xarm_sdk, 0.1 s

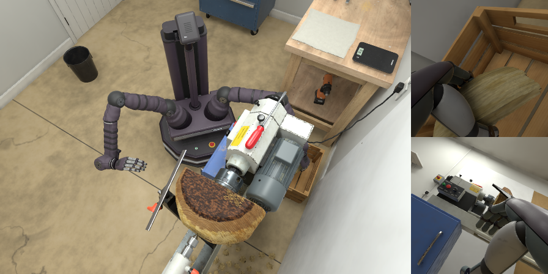R 463 -389 679, 42 84 -34, 17 30 94, 74, tips 15 -2 140, 21 86 141, 4 87 140, -13 87 136, -28 90 121. L 503 628 181, -25 -10 -96, -89 -38 26, 46, tips 16 -2 141, 21 -69 140, 4 -56 138, -13 -61 135, -27 -70 121. Camera 1102 -147 2053, -47 9 -88, 24 97 -3
right.set_servo_cartesian([462.9, -389.4, 679.3, 110.0, -1.2, 153.2])
right.set_gripper_position(552)
right.move_thumb(14.6, -2.4, 139.5)
right.move_index(20.9, 86.4, 140.7)
right.move_middle(4.1, 87.1, 140.4)
right.move_ring(-12.5, 87.1, 136.3)
right.move_little(-27.7, 89.7, 121.1)
left.set_servo_cartesian([503.0, 628.5, 181.4, 164.7, 0.5, -67.1])
left.set_gripper_position(344)
left.move_thumb(15.8, -1.6, 141.1)
left.move_index(21.2, -69.3, 140.3)
left.move_middle(4.2, -56.3, 137.6)
left.move_ring(-12.5, -61.1, 135.1)
left.move_little(-27.4, -70.4, 120.5)

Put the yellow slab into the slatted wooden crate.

right.set_servo_cartesian([463.0, -389.5, 679.2, 109.9, -1.2, 153.2])
right.set_gripper_position(554)
right.move_thumb(14.7, -2.6, 139.5)
right.move_index(20.8, 86.5, 140.7)
right.move_middle(4.1, 87.4, 140.4)
right.move_ring(-12.5, 87.3, 136.4)
right.move_little(-27.7, 89.5, 120.9)
left.set_servo_cartesian([503.1, 628.9, 138.1, 164.3, 0.1, -77.3])
left.set_gripper_position(232)
left.move_thumb(16.6, -16.2, 141.3)
left.move_index(20.6, -57.7, 138.3)
left.move_middle(4.1, -56.1, 137.6)
left.move_ring(-12.5, -60.1, 135.1)
left.move_little(-27.1, -67.6, 120.3)
